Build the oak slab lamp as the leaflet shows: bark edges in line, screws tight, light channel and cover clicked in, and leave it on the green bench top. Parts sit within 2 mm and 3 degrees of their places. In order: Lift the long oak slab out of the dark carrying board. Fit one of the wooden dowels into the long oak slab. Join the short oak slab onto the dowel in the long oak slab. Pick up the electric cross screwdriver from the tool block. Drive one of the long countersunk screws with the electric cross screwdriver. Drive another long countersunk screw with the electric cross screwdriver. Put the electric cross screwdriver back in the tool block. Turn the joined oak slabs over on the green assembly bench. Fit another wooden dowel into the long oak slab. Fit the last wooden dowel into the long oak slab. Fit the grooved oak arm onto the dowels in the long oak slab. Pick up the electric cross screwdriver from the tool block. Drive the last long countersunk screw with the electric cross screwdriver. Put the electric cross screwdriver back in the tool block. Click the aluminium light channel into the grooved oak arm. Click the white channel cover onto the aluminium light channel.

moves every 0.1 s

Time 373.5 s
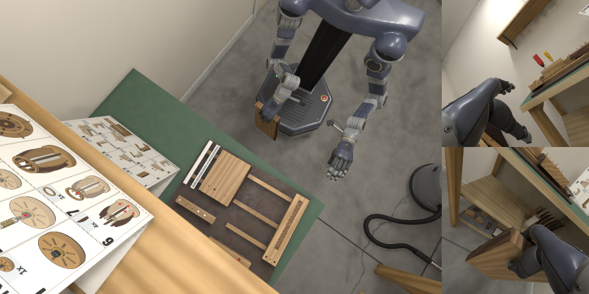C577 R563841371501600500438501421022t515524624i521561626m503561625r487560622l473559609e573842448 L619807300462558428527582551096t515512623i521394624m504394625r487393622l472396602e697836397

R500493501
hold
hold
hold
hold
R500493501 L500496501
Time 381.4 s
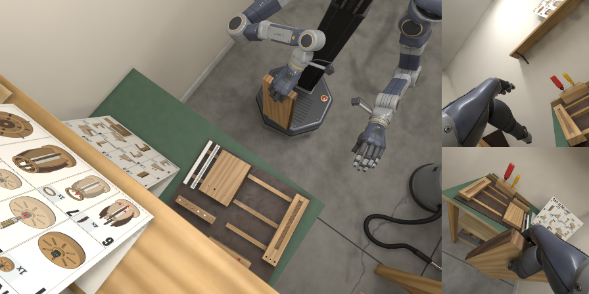C577 R561753361501600497439499421022t515524624i521561625m504561626r487560622l473559609e519737424 L619746300462558428527582551096t515512623i521394624m504394625r487393622l472396602e697775397

R493455475498499499500e485440488
R491464468498499499500e492452491
R487474459497500499500e502472489
R486482453497500499500e508485486
R487487455497500500500e509488486
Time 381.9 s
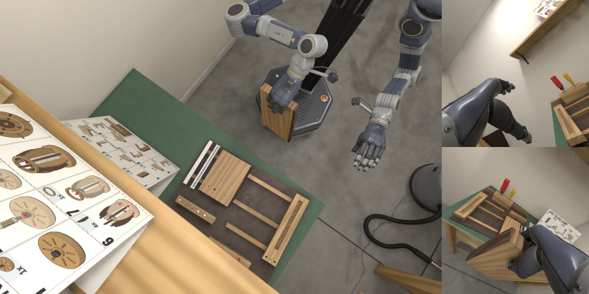C577 R555737341503600494440497420022t515524624i521561625m504561626r487560622l473559609e518716417 L619746300462558428527582551096t515512623i521394624m504394625r487393622l472396602e697775397

R489489461497500500500e510493487
R492492473e508495490
R495494484e505496494
R497495493e502500498
R499495499499500500500
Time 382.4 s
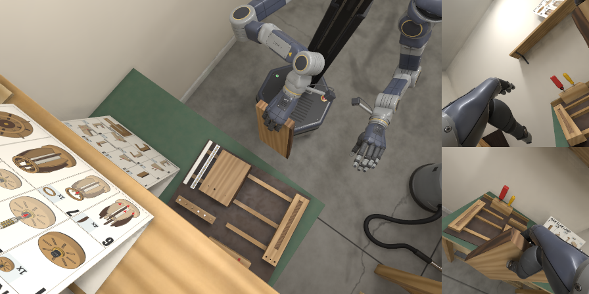C577 R551734327504600491440495420022t515524624i521561625m504561626r487560622l473559609e521713412 L619746300462558428527582551096t515512623i521394624m504394625r487393622l472396602e697775397

Rt502540483
hold
R500497502
hold
hold
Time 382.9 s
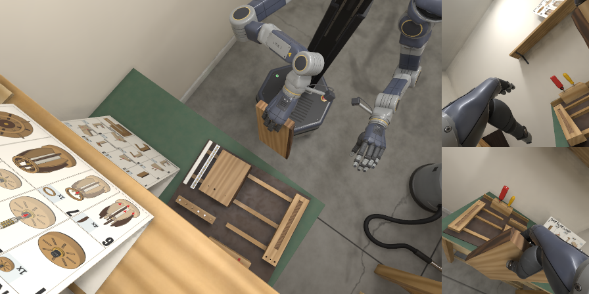C577 R551734327504600491440495420022t515524624i521561625m504561626r487560622l473559609e521713412 L619746300462558428527582551096t515512623i521394624m504394625r487393622l472396602e697775397

R500496503
hold
R501496503
hold
hold
B502500498
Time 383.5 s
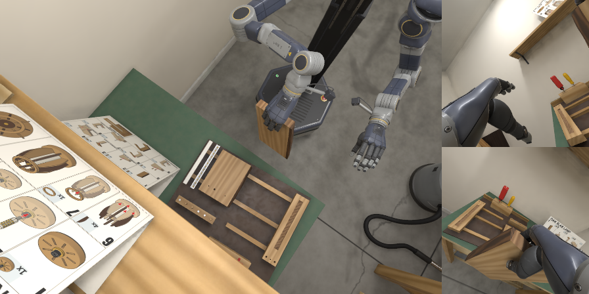C577 R552734327504600491440495420022t515524624i521561625m504561626r487560622l473559609e521714412 L619746300462558428527582551096t515512623i521394624m504394625r487393622l472396602e697775397

B508498492
B518496483
B527494474
B535492466
B542490459
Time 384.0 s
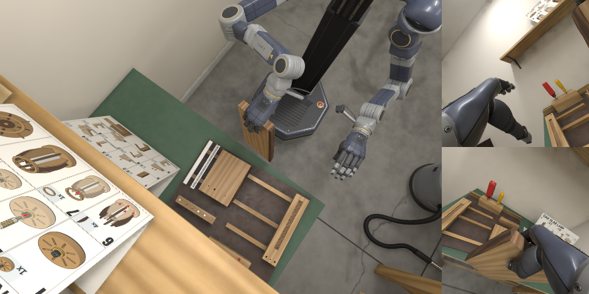C577 R531734325503600491433495426022t515524624i521561625m504561626r487560622l473559609e511714412 L596746291455558432532582548096t515512623i521394624m504394625r487393622l472396602e685775383

B547489454
R500496503499500500500 B550488451
B551487449
B551487449
B550488451
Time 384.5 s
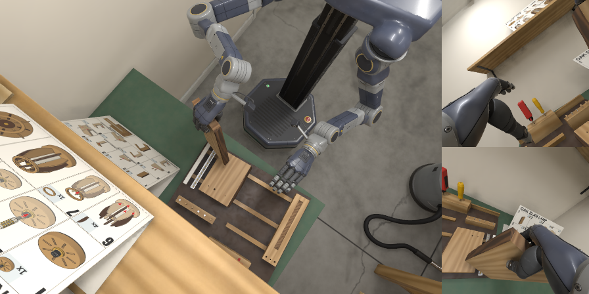C577 R488734326501599490420495440022t515524624i521561625m504561626r487560622l473559609e485714415 L545746281443558441540582541096t515512623i521394624m504394625r487393622l472396602e651775355

B547489454
B542490459
Rm500490495l501497499 B535492466
B527494473
B519496481
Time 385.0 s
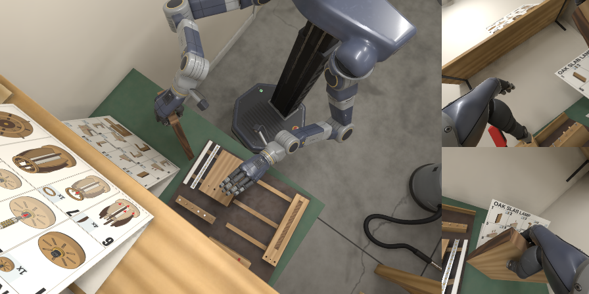C577 R458735331500599490413495451022t515524624i521561625m504560625r487560621l474559608e466714421 L509746279436558449545582536096t515512623i521394624m504394625r487393622l472396602e621775338

B510498490
hold
hold
hold
R500497501
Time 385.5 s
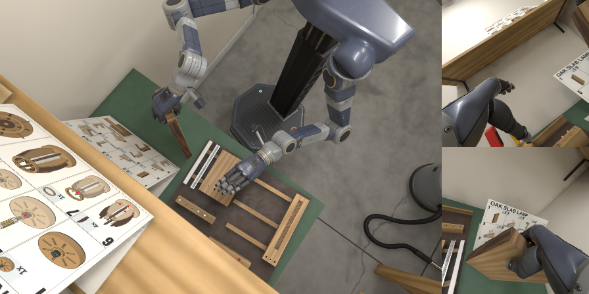C577 R457734332499599490412494452022t515524624i521561625m503560625r487560621l474559608e464714422 L507746279435557450545582535096t515512623i521394624m504394625r487393622l472396602e618775336

hold
hold
hold
hold
hold
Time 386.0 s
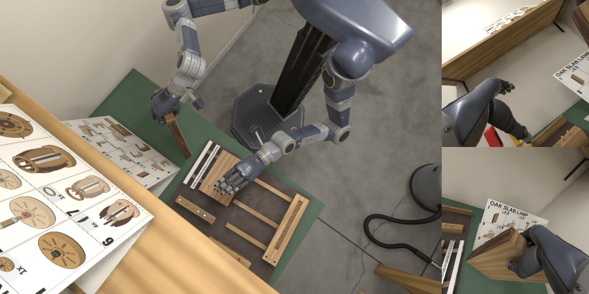C577 R457734332500599490412495452022t515524624i521561625m503560625r487560621l474559608e464714422 L507746279436558450546582535096t515512623i521394624m504394625r487393622l472396602e618775336

Rl500498500
R499499501
R497502500499500500500
R495505499498500499500
R493508499498500499500
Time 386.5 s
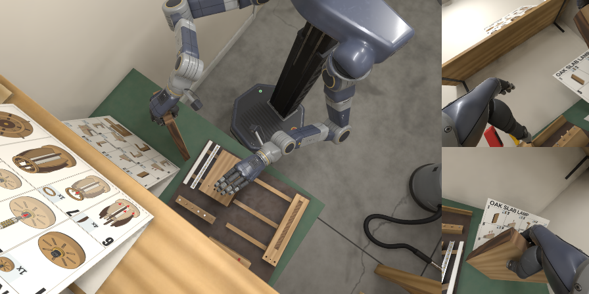C577 R455737331500599488412495452022t515524624i521561625m503560625r487560621l473559609e464715422 L507746279436558450546582535096t515512623i521394624m504394625r487393622l472396602e618775336

R494512500498500499500
R495514501498500499500
R496514502498500499500
R498511504498500499500
R498508508497500499500
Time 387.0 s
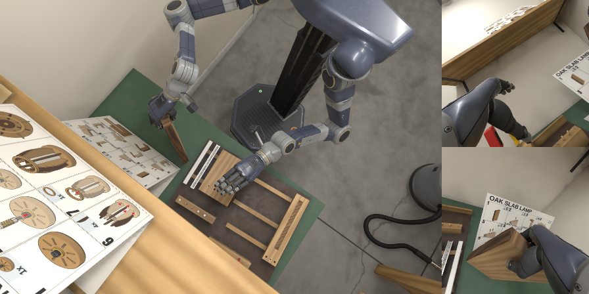C577 R452746331502599485412495452022t515524624i521561625m503560625r487560621l473559609e464722425 L507746279436558450546582535096t515512623i521394624m504394625r487393622l472396602e618775336

R497505512496500498500
R495501516494500498500e497509523
R493499519493500497500
R492499522493500497500
R492499524492500496500
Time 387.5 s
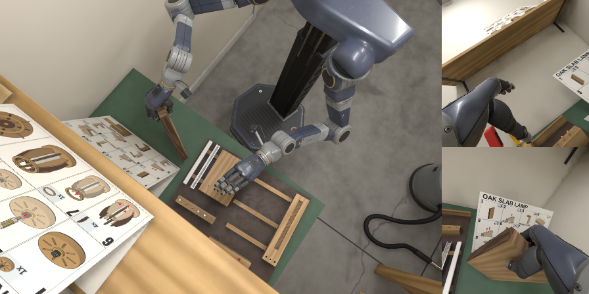C577 R448748340507596474412493453022t515524624i521561625m503560625r487560621l473559609e463729438 L507746279436558450546582535096t515512623i521394624m504394625r487393622l472396602e618775336

R491500525491500496500
R490502526491500496500
R490504527491500496500e509520533
R489506528491500495500e512521534
R489509528490500495500e517523532
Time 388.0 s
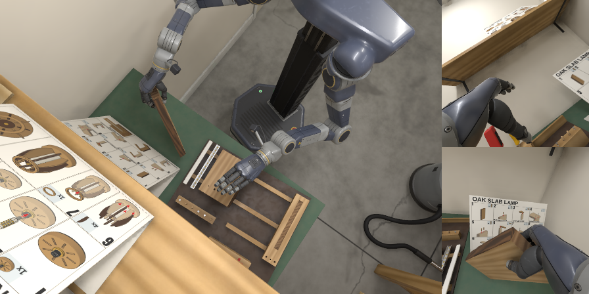C577 R442750353514589458411492454022t515524624i521561625m503560625r487560621l473559609e467740456 L507746279435558450546582535096t515512623i521394624m504394625r487393622l472396602e618775336

R489511528490500495500e520525530
R490513527490500495500e522525527
R490514526490500496500
R490516525491499496500
R491517524491499495500
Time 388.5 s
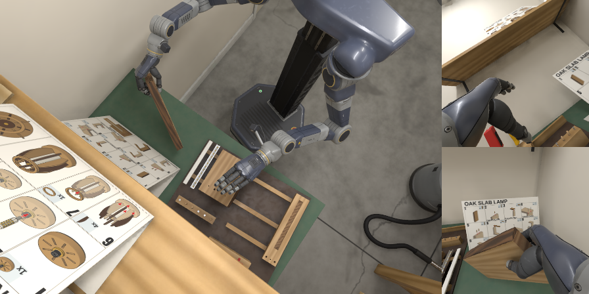C577 R435756367522578441411491456022t515524624i521561625m503561625r487560622l473559609e480753471 L507746280436558450546582535096t515512623i521394624m504394625r487393622l472396602e617775336

R492519523491500495500
R492520522491500496500
R493522520490499496500
R494523518490499495500e523516504
R496524514491500495500t501540483l501496499e520514500
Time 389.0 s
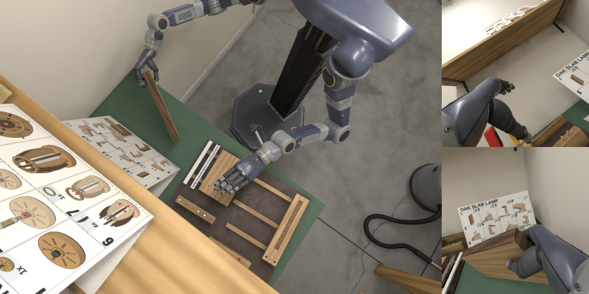C577 R430766379528563427410491458022t515524624i521561625m503561625r487560622l473559609e494764475 L507746280436558450546582535096t515512623i521394624m504394625r487393622l472396602e617775336

R498524509491500496500e519514495
R501525502490499496500e517514491
R503525498490500496500
R505524493491500496500
R506523491492500496500
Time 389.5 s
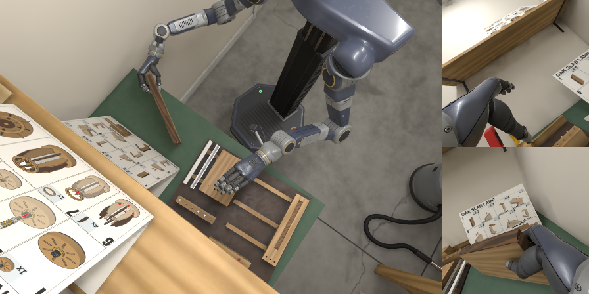C577 R431779378533545417409491459022t515524624i521561625m503561625r487560622l472559609e504772470 L507746279436558450546582535096t515512623i521394624m504394625r487393622l472396602e618775336

R505521491493500497500
R505519492493500497500
R504517494494500497500
R504515496495500498500l503496499
R503511498497500499500
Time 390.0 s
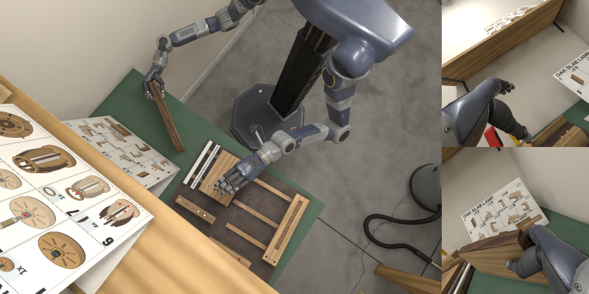C577 R432789375535532412409491460022t515524624i521561625m503561625r487560622l473558609e508776464 L507746279436558450546582535096t515512623i521394624m504394625r487393622l472396602e618775336

R502508499498500499500
R501505500498500499500
R501503500
R501501500
hold
hold
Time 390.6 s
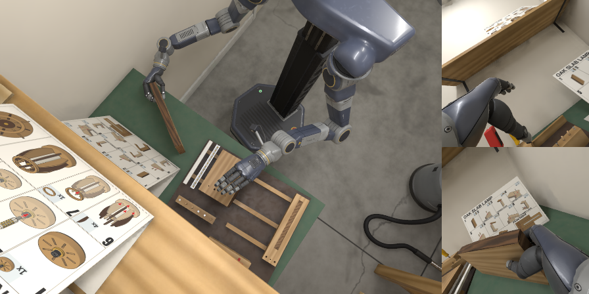C577 R432791375536529411409491460022t515524624i521561625m503561625r487560622l474558609e508776463 L507746279436558450546582535096t515512623i521394624m504394625r487393622l472396602e618775336

Rt499531490i499482493m501493497l501498499
R502499502500500500500t499511498i500494498m500497499r500499500l500499500
R501498502502500501500t500499500i500501500m500501500r500501500l500501500
R501496503505500501500t500498500i500502500m500502500r500502500l500502500
R500493505508500502500t500498499i500503500m500504500r500504500l500503500e496495511
R499490506511501503500t500497500i500504500m500504500r500505500l500504500
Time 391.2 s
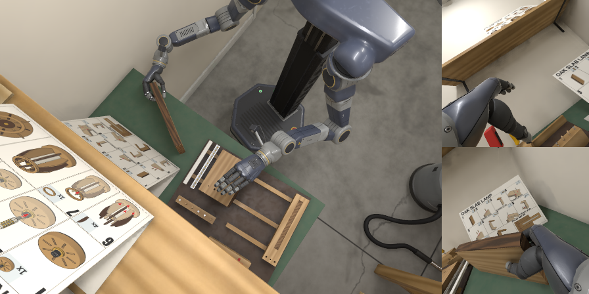C577 R432790376535538414409493460028t515521624i521564626m504564626r487563622l473562609e508775465 L507746279436558450546582535096t515512623i521394624m504394625r487393622l472396602e618775336

R499487507515500504500t500492500i500513500m500512500r500513500l500514500
R500486507517500504500t500487500i500520500m500518500r501514500l500523500
R499486506518500504500t500491500i500515500r501513500l499518500
R500487504518500504500t500496500r500510500l500511499
R501489501518500505500
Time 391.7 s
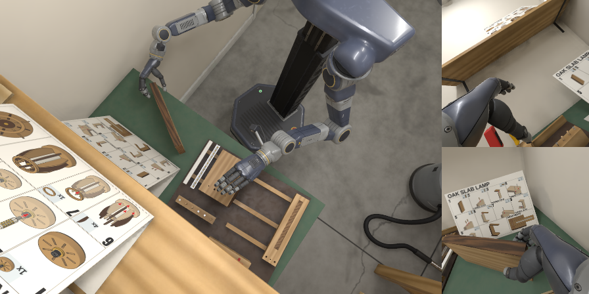C577 R431784379530566431409499459058t515510625i521583626m503582626r488581622l472584609e501769473 L507746279436558450546582535096t515512623i521394624m504394625r487393622l472396602e617775336

R503492497517500506500l500502500e479484508
R506494491517500506500
R508496486517500506500
R509498483517500507500
R509499481516500508500
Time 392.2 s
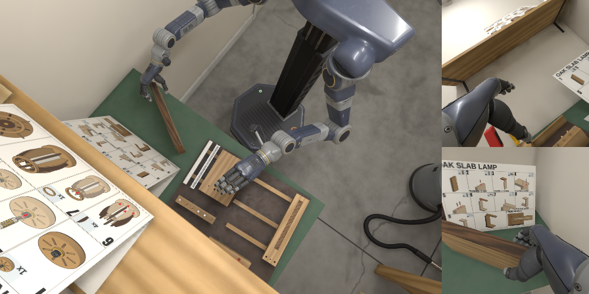C577 R434783374521587456409501459058t515510625i521583626m503583626r487583622l472585609e489761473 L507746279436558450546582535096t515512623i521394624m504394625r487393622l472396602e617775336

R510500479516500508500
R511500477517500507500e473482477
R513502474517500507500e472481470
R514504471517500508500e475482463
R515505469516500507500e479483457
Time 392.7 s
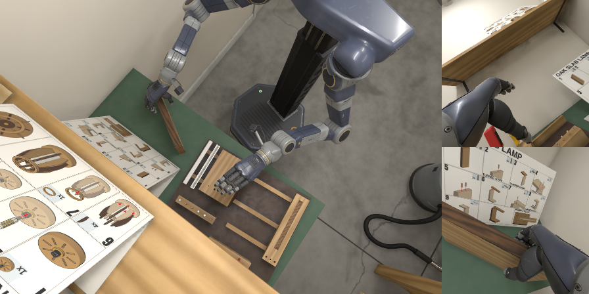C577 R440785361507599485409500459058t515510625i521583626m503583626r487583622l472585609e476753458 L507746279436558450546582535096t515512623i521394624m504394625r487393622l472396602e617775336

R515504468515500507500e483483453
R515504469513500506500e488485453
R514504470511500505500e493486455
R513504473510499505500
R513503475509499504500
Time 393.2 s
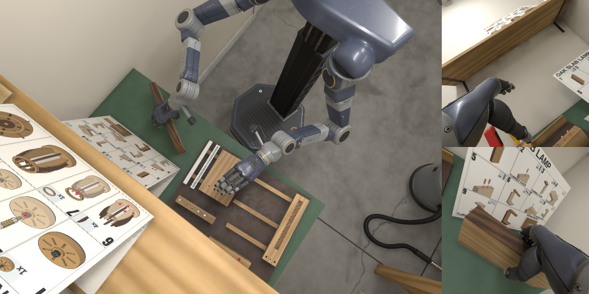C577 R447788346497600508409500459058t515510625i521583626m503583626r487583622l472585609e470745434 L507746279436558450546582535096t515512623i521394624m504394625r487393622l472396602e618775336

R511502478507500503500
R509501482505500503500
R507501488504500502500
R505501492502500501500
hold
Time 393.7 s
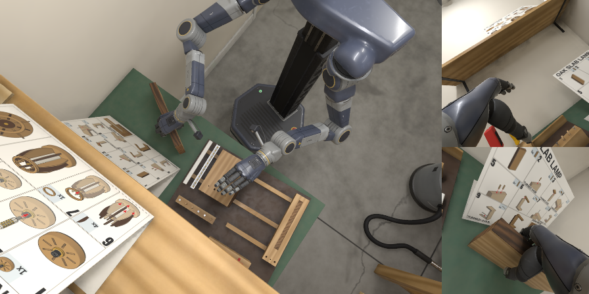C577 R450789338493599516409500459058t515510625i521583626m503583626r487583622l472585609e473742420 L507746279436558450546582535096t515512623i521394624m504394625r487393622l472396602e618775336

hold
hold
Rt500505500i500495500m501495500r500495500l500495500
hold
Rm500495500r500495500l500496500
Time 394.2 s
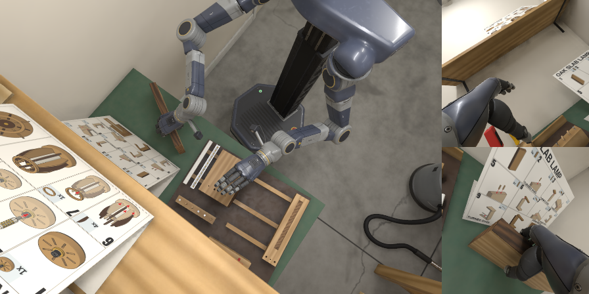C577 R450789338493599515409500459050t515514625i521579626m504578626r487579622l472581609e473742420 L507746279436558450546582535096t515512623i521394624m504394625r487393622l472396602e618775336

Rt500504500i500495500m500495500r500495500l500496500
Rt500504500i500494500m500494500r500495500l500496500
Rt500504500i500494500m500494500r500494500l500496500
Rt500504500i500494500m500494500r500494500l500496500
Rt500505500i500494500m500494500r500494500l500495500
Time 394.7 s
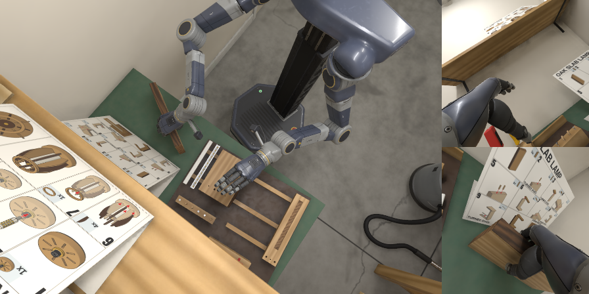C577 R450789338493599515409500459036t515519625i521571626m504570626r487571622l472575609e473742420 L507746279436558450546582535096t515512623i521394624m504394625r487393622l472396602e618775336

Rt500505500i500494500m500494500r500494500l500495500
Rt500505500i500493500m500494500r500494500l500495500
Rt500505500i500498500m500499500r500494500l500495500
Rt500506500r500494500l500495500
Rt500507499i500495499m500497499r500498499l500491500
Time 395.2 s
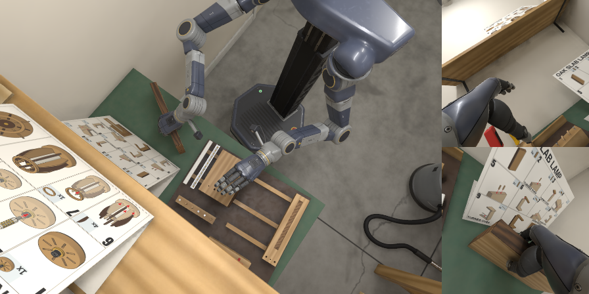C577 R450788338493599515409500459026t515525625i521566626m504566626r487564623l472567609e473742420 L507746279436558450546582535096t515512623i521394624m504394625r487393622l472396602e618775336

Rt502520494i499486496m500492498r501495498
Rt503533487i499480493m500489496r501493497
Rt504538483i499480492m500490496r501494498l501497499
R501497501t504539483i499479492m501489496l501497499
R501494501499501500500
R502487501497503500500
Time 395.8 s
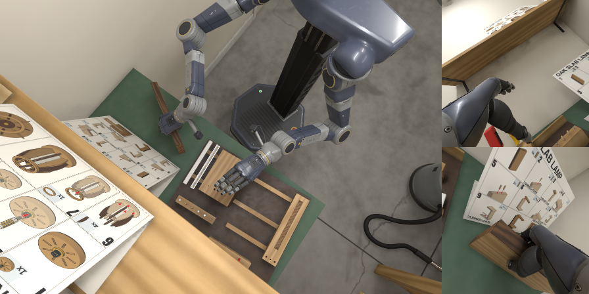C577 R450788338494599515409500459022t515526625i520563625m504563626r488563622l472562609e473742421 L507746279436558450546582535096t515512623i521394624m504394625r487393622l472396602e618775336

R503479502496504499500
R505472503495504498500e495491502
R506466503493505497500e494490503
R506465504491506497500e495494505
R506468504489507496500e497498507
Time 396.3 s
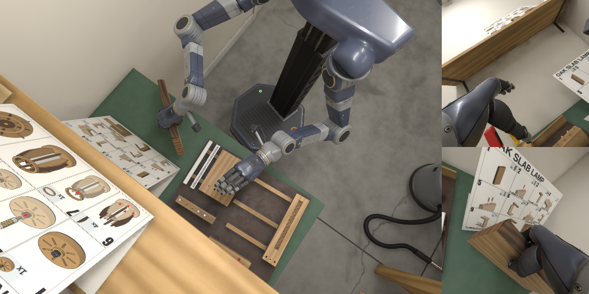C577 R453775338499600503406500466022t516527624i519564626m505563626r488563622l472561609e470739423 L507746279436558450546582535096t515512623i521394624m504394625r487393622l472396602e618775336

R505471504487507496500e498502510
R506474504486506496500e498504512
R506476505485506496500e499507514
R506477505484506496500e501509514
R506479505484506496500e503512514
